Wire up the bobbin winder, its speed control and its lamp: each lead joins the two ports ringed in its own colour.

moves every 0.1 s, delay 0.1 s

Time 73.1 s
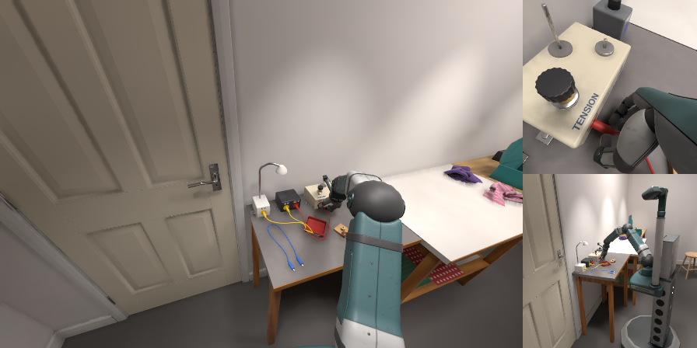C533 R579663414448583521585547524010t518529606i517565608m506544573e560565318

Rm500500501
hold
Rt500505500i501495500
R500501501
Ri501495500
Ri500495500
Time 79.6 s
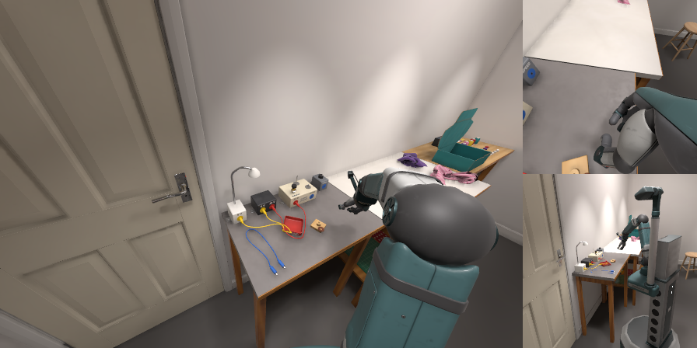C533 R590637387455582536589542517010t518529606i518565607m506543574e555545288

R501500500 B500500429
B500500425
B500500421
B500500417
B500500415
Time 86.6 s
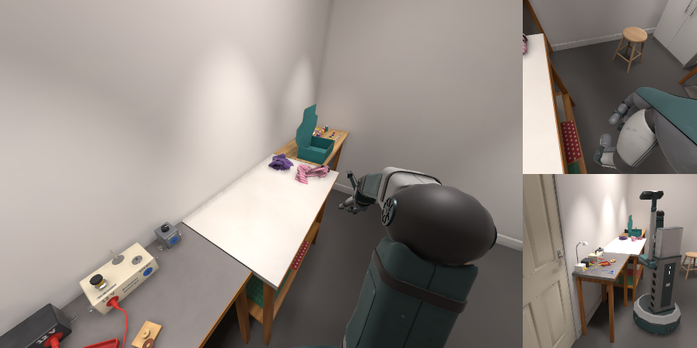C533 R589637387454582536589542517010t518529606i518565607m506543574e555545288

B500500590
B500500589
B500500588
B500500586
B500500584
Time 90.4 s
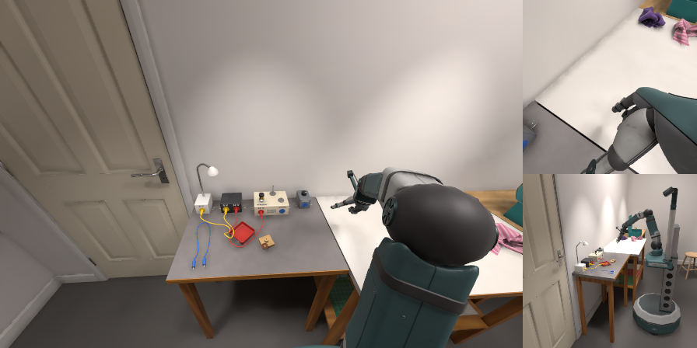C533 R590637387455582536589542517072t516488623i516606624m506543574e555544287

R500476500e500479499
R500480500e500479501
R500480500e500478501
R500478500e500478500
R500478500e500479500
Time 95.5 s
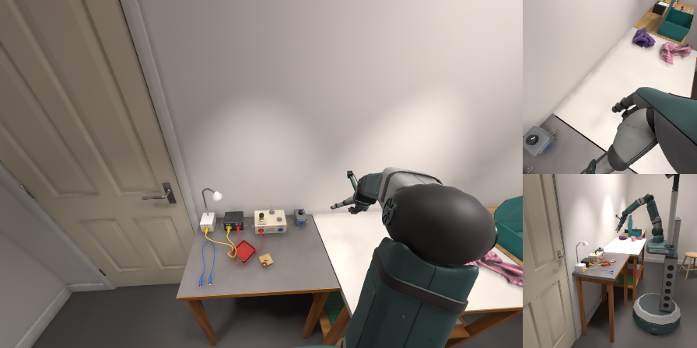C533 R589637387455582536589542517072t516488623i516606624m506543574e555545288

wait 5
R489501501500493498500t500511502i500494502
R476503501501486495500t500518502i500488502
R466506500501479491500
R463508499502474489500t499512500i499488500
R461511499502470487500t499512500i499490500
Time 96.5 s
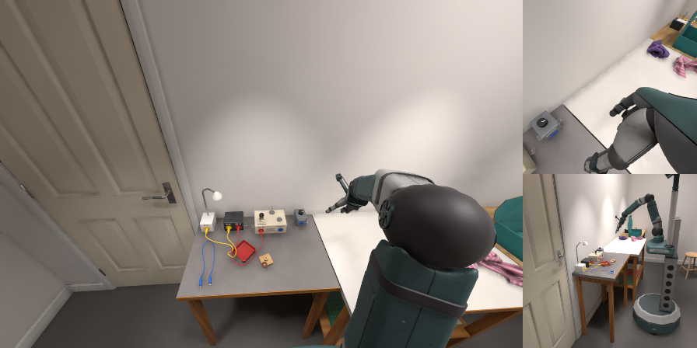C533 R578640387456586525585532542048t515505625i516593626m506543574e552544286

R460514498502469486500t500514500i500490500
R460516497502470486500t500514500i500489500
R460517496503470486500i500490500
R461517495503470485500t500502500i500489500
R461518494504470485500t500501500i500495500
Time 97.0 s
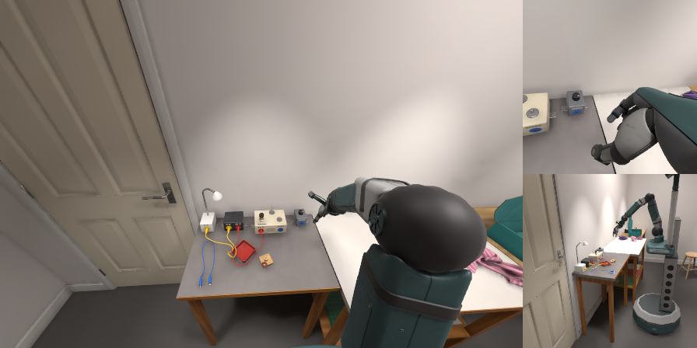C533 R559648384472596508556510583024t515521625i515577626m506543574e547543285

R462519493504471485500t500501499i500495499
R462521493504471484500t501515497i501485497m500500498
R462522492505471484500t501505499i501492499m500500499
R462522491506472484500t501513497i502486497m500500497
R463522490506472483500t499493501i499508501m500500501
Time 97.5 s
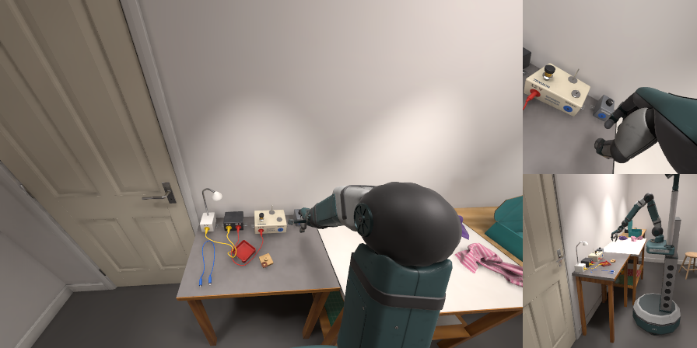C533 R542659379497600508507492599009t516529623i516564624m506543573e543544287

R464523490506472483500
R464524489507472483500t499490502
R464525489508473483500
R465526487508473483500
R466527487509473482500
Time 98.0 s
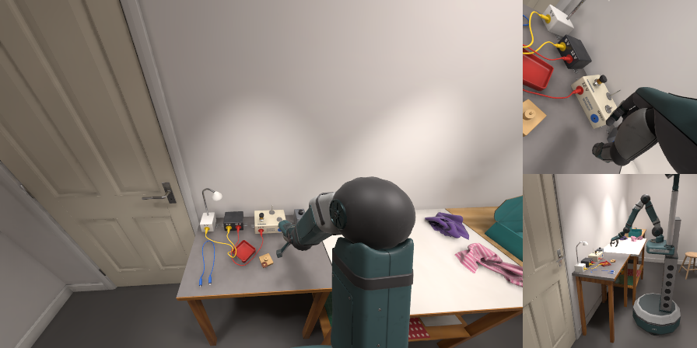C533 R525672374520595526455486588021t515521624i515572625m506543574e537547296

R467527486510473482500
R468528485511474482500
R469530484511474482500
R471531483512475482500
R474531483512477483500
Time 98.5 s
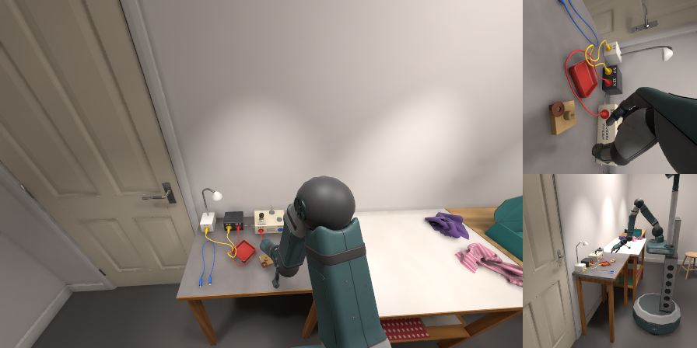C533 R511686368530578555417493555022t515521624i515572625m506543574e526558310

R478529483511480486500
R484526484507487491500
R490521486503493497500
R495512492
hold
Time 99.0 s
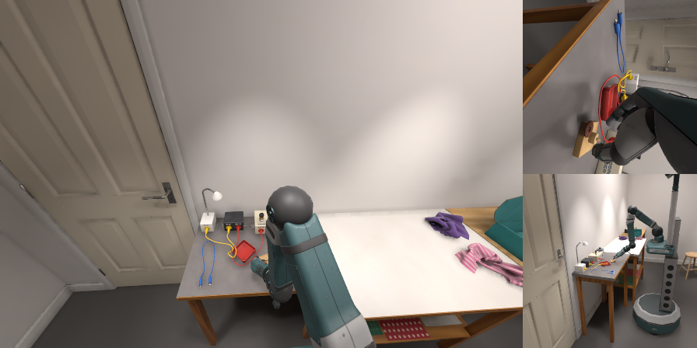C533 R504697361527567569407500536022t515521624i515572625m506543574e516571320

hold
R500500500
R500501500
R500505501
R500510501
R500512501
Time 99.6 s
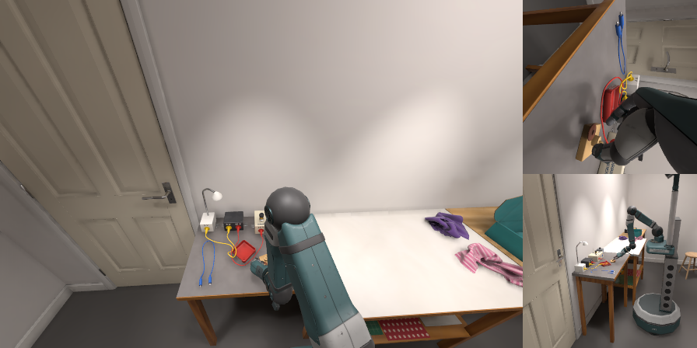C533 R503699362527567569407500537022t515521624i515572625m506543574e515573322

R500511500
R500509500
R500506500
R500503500
hold
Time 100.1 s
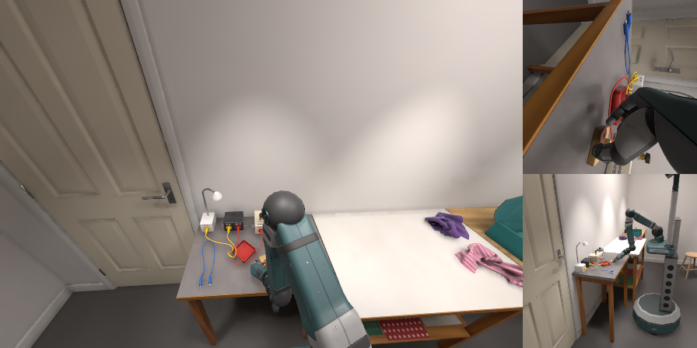C533 R503703362527567569407500537022t515521624i515572625m506543574e514577325

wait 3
R500500500
hold
hold
Rt500505500i500496500
hold
R500501500t500505500
Rt500504500i500496500
Rt500504500i500496500
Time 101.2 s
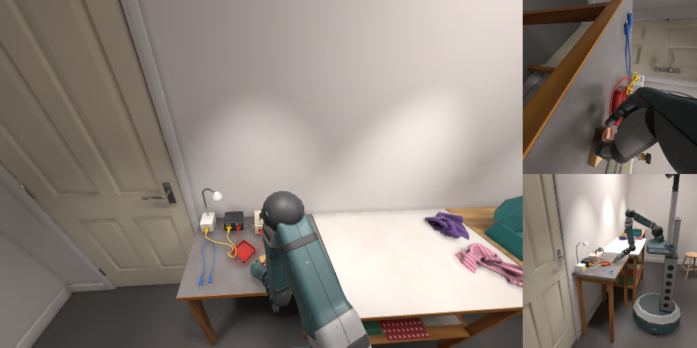C533 R503704362527567569407500537015t515526624i515569625m506543574e514578325

Rt500504500
Rt500504500i500496500
Rt500502499i500498499
Rt501503499i501497499m500500498
Rt501504499i501495499m500500497
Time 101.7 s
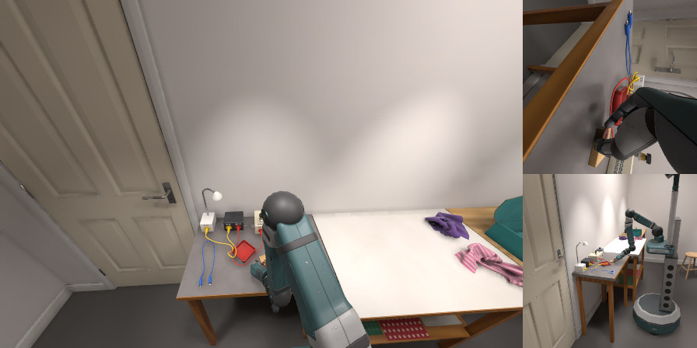C533 R503704362527567569407500536011t515528624i515566625m506543574e514578325

hold
Rm500500497
Rm500500497
Rt500505499
hold
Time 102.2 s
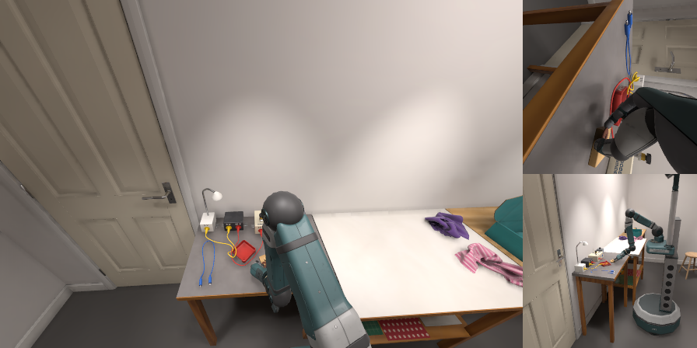C533 R503704362527567569407500536011t515529624i516565625m507544569e514578325

hold
R500498500
R500497500
R499495499
R500495499
R500496499
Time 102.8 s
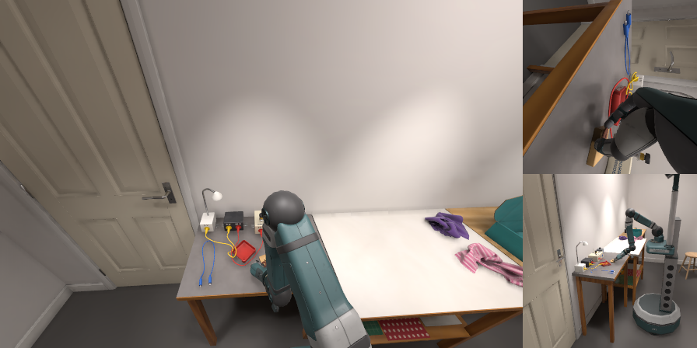C533 R503702362527567569407500536010t515529624i516565625m507544569e514576324

hold
Rm500500499
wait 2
R500496500
R500492500
R500490501
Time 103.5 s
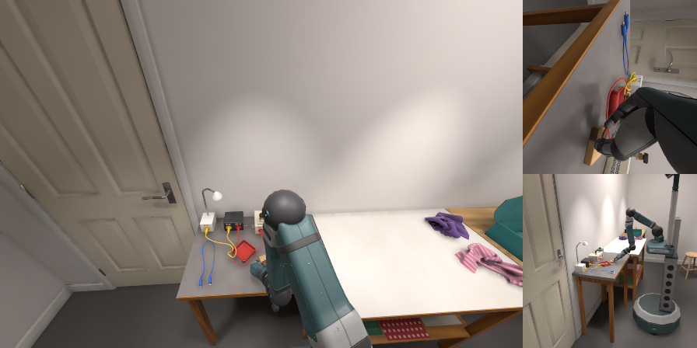C533 R503701361527567569407500536010t515529624i516565625m507544568e515574322

R501491503t501505499i500495499m500501499
R502492507500501500500
R503494510500502500500
R503497512500502500500
R503500512500502500500
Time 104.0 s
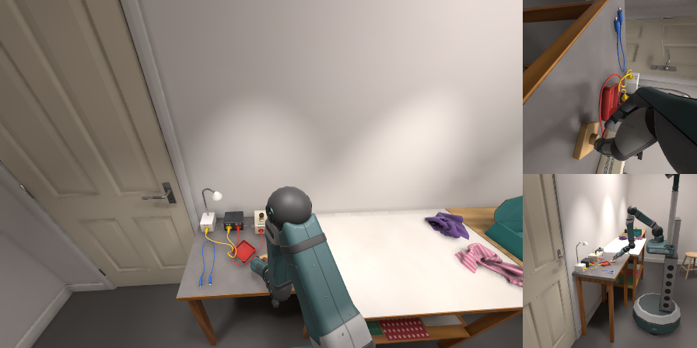C533 R504697365528567569407500538011t516529624i515565625m507544567e517570320

R503503510
R503504507500501500500t499503500i500498500
Rt499501501i500499501m499499508
Rt499501501i500498501
Rt499502501i500497501
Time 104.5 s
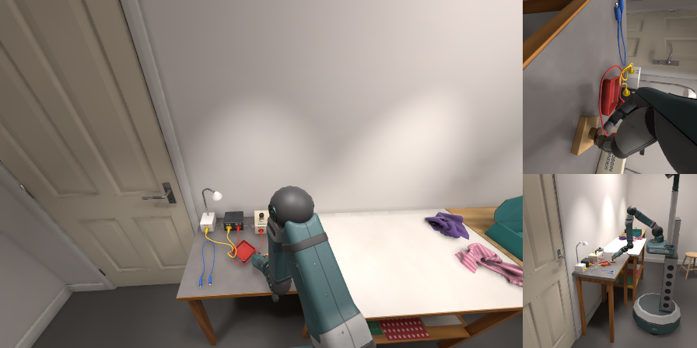C533 R505698368530567568408500540003t515534624i516561625m506543570e518571322

Rt500504500i501495500
Rt500505500i501495500
R500500500t500505500i500494500
Rt500505500i500495500
R501500498t500493500i499507500
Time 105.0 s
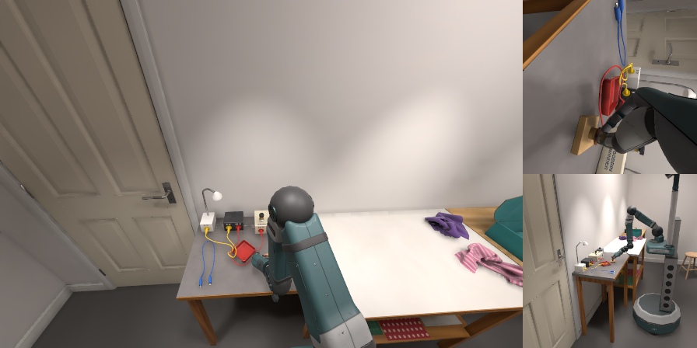C533 R505698368530567568408500540000t515539625i516555626m506543575e518571322

R503500493i499509500
R505500489i499508499
R506502487
R507505488500501500500
R506507492t500499500
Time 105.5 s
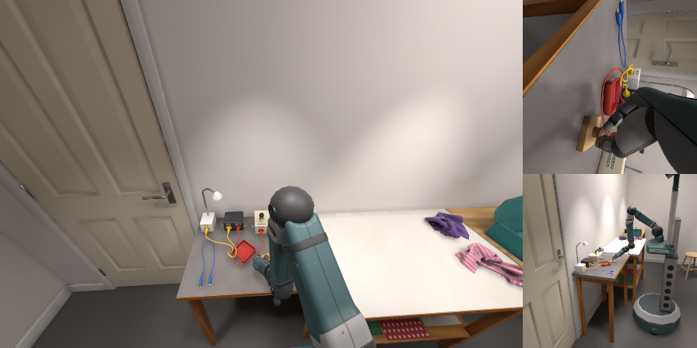C533 R507698364530567568408500540005t515532625i516561625m506544575e517572322

R505507496
R503505500
R501502502
R501501503500501500500
R500500504
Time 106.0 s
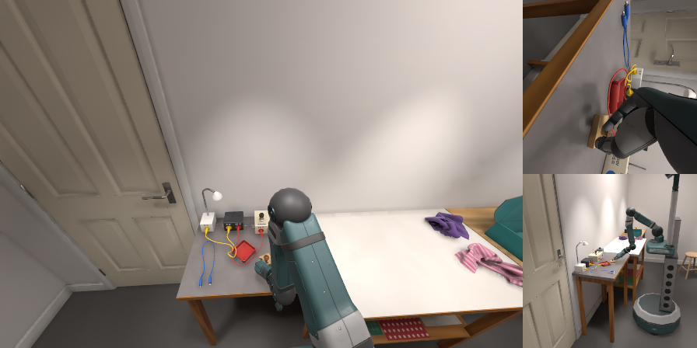C533 R508701363530567568409500541006t515532624i516561625m506544575e518575324

R498500504500500500500
R496499503
R496500502500499500500
R496500502
R497500503
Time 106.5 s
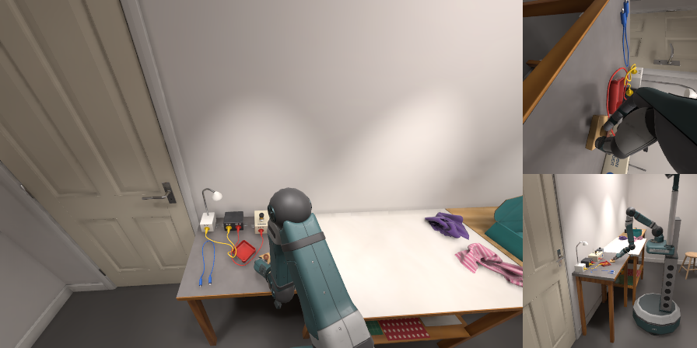C533 R507701364530567568409500540006t515532625i516561625m506544575e517575324

R497499502
R496499500500499500500
R494497497500498500500
R493492496500498500500
R489486495498497499500
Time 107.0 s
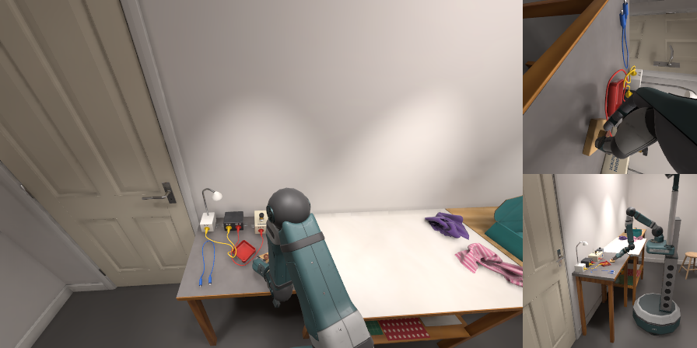C533 R505700364529567569408500539006t515532625i516561625m506544575e516573322

R484479495494496497500
R477475495490494495500
R472474494487493494500
R469477493486492493500
R469482493486492493500
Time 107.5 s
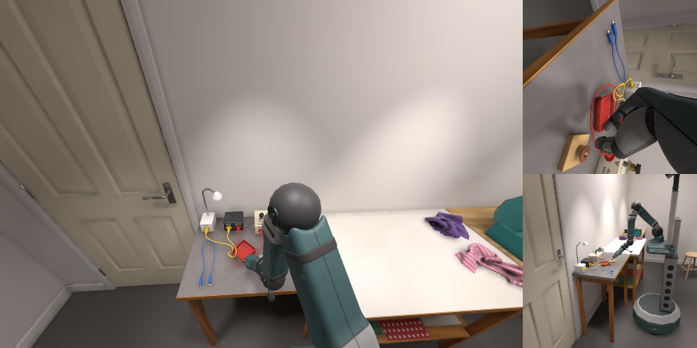C533 R494689361527574561405512529006t515532625i516561625m506544575e517557305

R471488493487493493500
R475494494489495494500
R483498495492496496500
R491500497496498498500
hold
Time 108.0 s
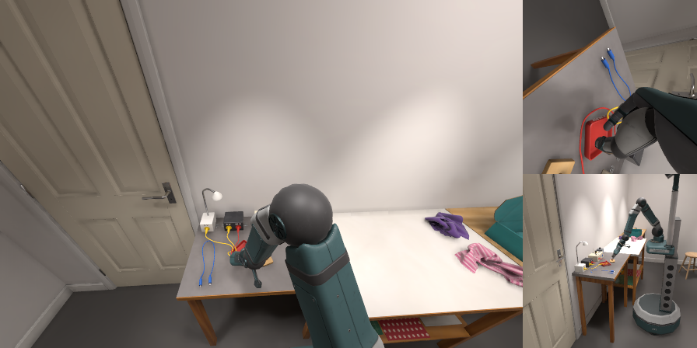C533 R483685358531581550405526516006t515532625i516561625m506544575e516553299

hold
hold
Rt500499500i500503501
Rt500490502i499514503
Rt500474502i499529502
Rt500463500i499537499
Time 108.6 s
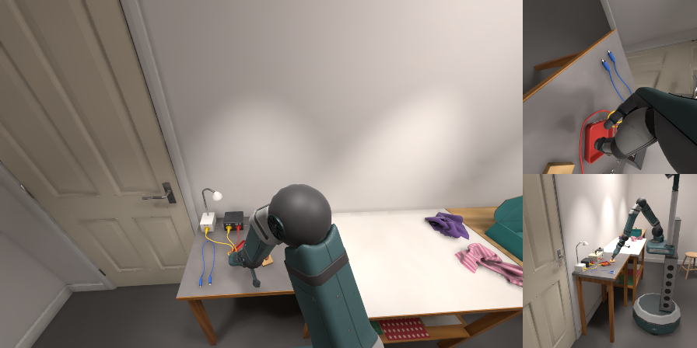C533 R483685358530582549405526515021t515523626i515574628m506544575e516554299

Rt500465497i500532496
Ri501518496
hold
hold
hold
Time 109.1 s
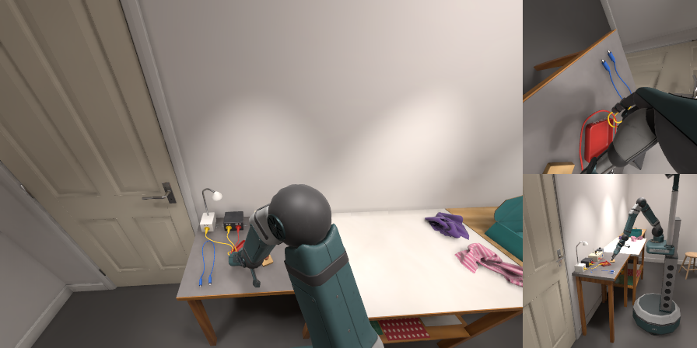C533 R483685358530582549405526515071t515488623i515605624m506544575e516553299

R495500500495506502500t500515501i500489501
R489499500489513504500t500516500
R485499500483521506500t500515498i500487500
R484500500481526506500t500509493i500487490
R484500500480530506500t501511486i500486485
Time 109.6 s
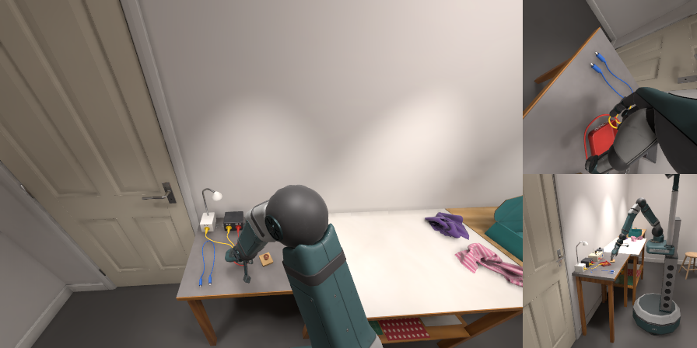C533 R478685357534591522410525535045t515506622i515589624m506544575e514555300

R484501501480532505500t501510485i501488484
R484501500480534503500t501512488i501491490
R485502500481535502500t501512494i501490496
R485503500482535500500i501490499
R485503499484535499500t500504500i500499500
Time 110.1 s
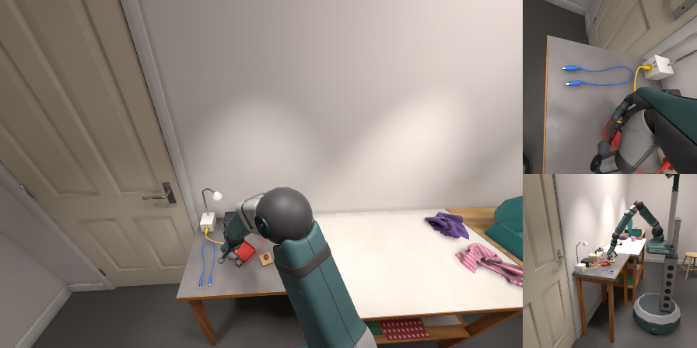C533 R469686355527592470442540571019t517523606i517570608m506544575e509560305

R485503499485536497500t500500499i500500499m501500497
R486504499486537495500t500504500i500495500m501500500
R486505499486537493500t499496500i500496500m500500499
R486505498488537492500t500498500i501495500m500500498
R486505497490536490500t500503500i500498500m500500501
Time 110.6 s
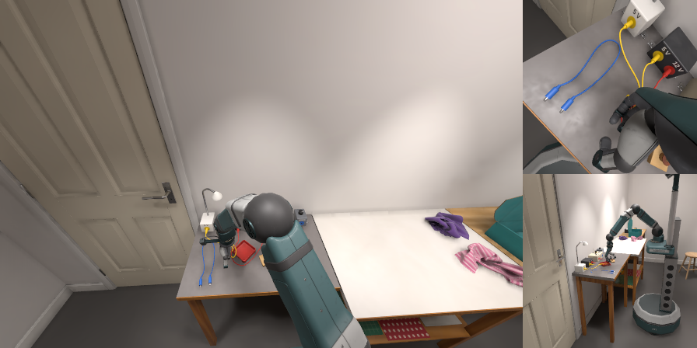C533 R461688353504578438498562578017t516523606i517566607m506543573e503569311

R486505497491536488500t501504500
R486506496492536486500t501504500m500500502
R486506496493536484500
R486506496495535483500t500501499i500497499m500500499
R485507495496534481500t500502500i500499500m499500500
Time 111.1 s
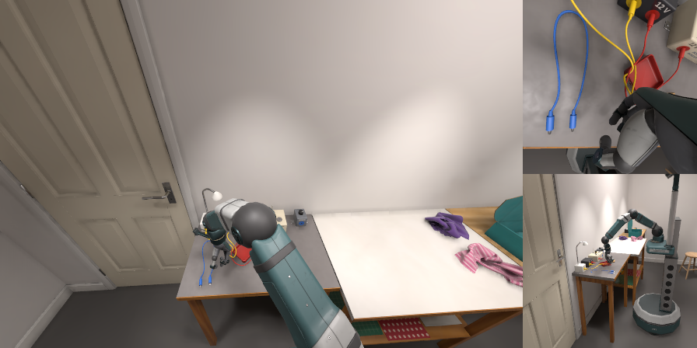C533 R453690351481572433558563551012t517527606i518565607m506543574e495580315

R485507495498533479500t500501500i500498500m500500499
R485508495500532477500t500502501i500501501m500500501
R486509495501531476500t500501500
R487510495503530475500i500501500
R488510496504527475500
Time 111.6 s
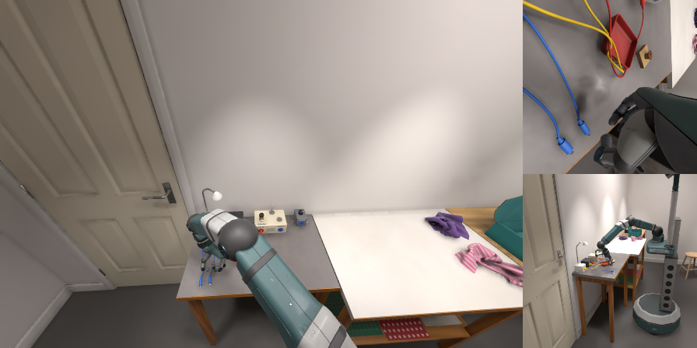C533 R445695348477582447595531506009t517530606i518564608m506543574e485597317

R490511497505523477500
R494514498504517482500
R496515499503511488500
R498510499502505494500
R500504500
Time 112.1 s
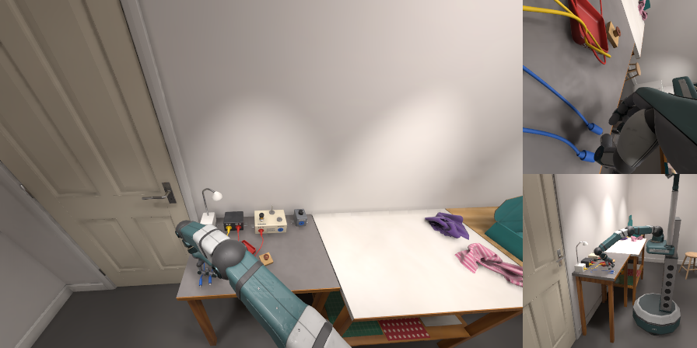C533 R442701347489590457598503481009t517530606i518565608m506543574e480616317

hold
hold
hold
hold
R502506500500500500500
R504514499
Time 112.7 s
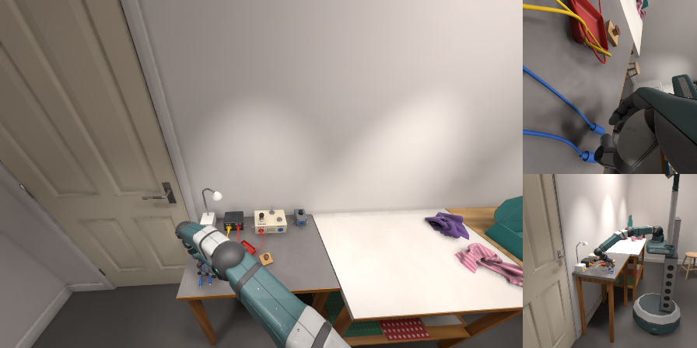C533 R442702348489590458598504481009t517530606i518565608m506543574e480616317

R504519499
R501518500
R500511500
hold
hold
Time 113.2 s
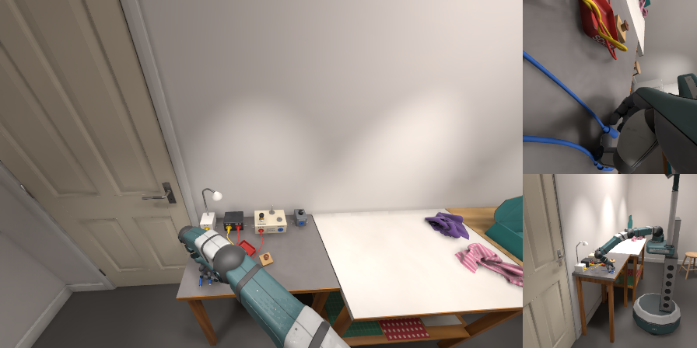C533 R443709347489590457598503481009t517530606i518564607m506543574e480621317

hold
Rt500505500i500496501
R500500501
hold
Ri500495500
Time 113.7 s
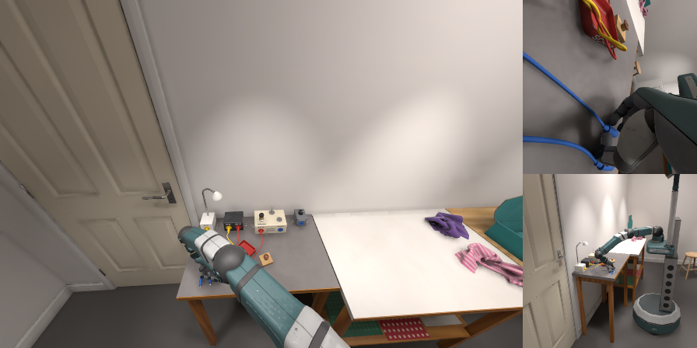C533 R443709347488590457598503481004t517533606i518562608m506543574e480621317

hold
Rt500498500i500499500
Rt501501498i501497498m500500498
R500500500t501505497i501495497m500500497
R500496500t501507497i501494497m500500497
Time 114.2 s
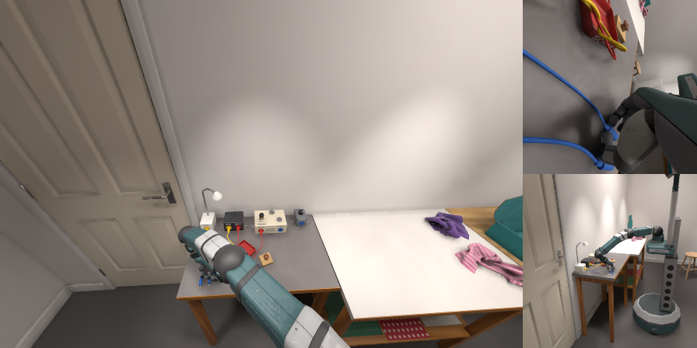C533 R443709347488590457598503481003t518533606i518559607m506543574e480621317

R500491501500500501500i501494498m500500497
R500483504500498504500t500503500i501496499m500500497
R499477507500495508500t500501500i501497499m500500497
R499472511500489516500m500500497
R501469513501483522500t500502499m500500497
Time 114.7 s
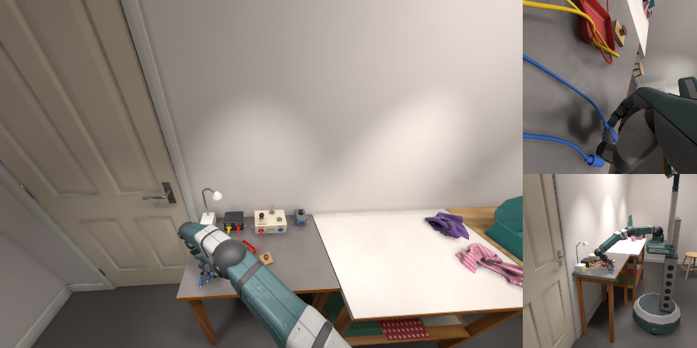C533 R443701349483589457598511486001t518534606i519558608m506543569e482609317

R504464516503478526500t500504498i500496498m500500497
R506462518506475527500t500505498i500495498m500500497
R509461520508473526500i501494497m500500497
R512462522511471525500t500506498i501493497m500501498
R516464523514470522500t500507497i501493496
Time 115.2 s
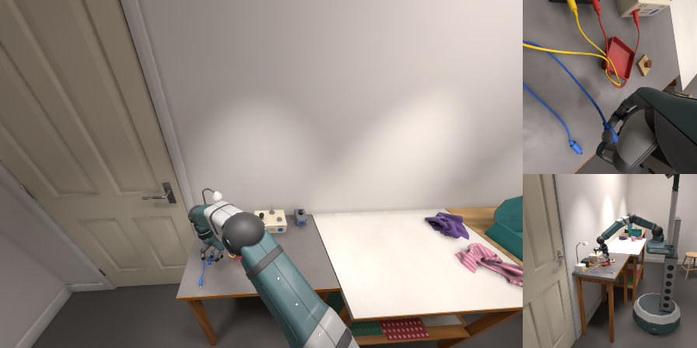C533 R445683359464580452580553528001t518535606i519558608m506543564e496578314

R520465524516470520500t500508497i501492496m500501499
R523468525519470516500m500501499
R526471525522470513500i502491495
R530475525524470510500
R534478526525470505500
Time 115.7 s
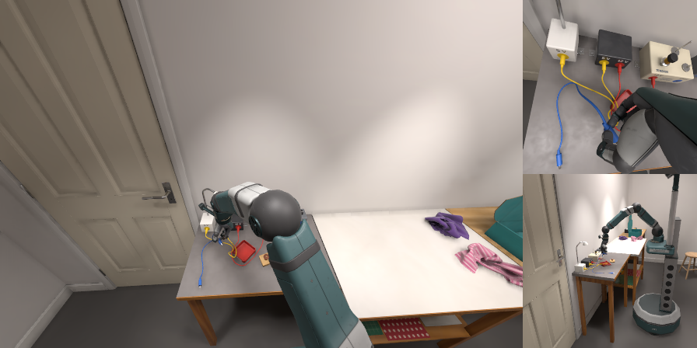C533 R456666371464583458533553578001t518535606i518558608m506545563e512560306

R539483528520468498500
R543486531515466491500
R546492532510465486500
R548497531508465484500
R550504528507464484500
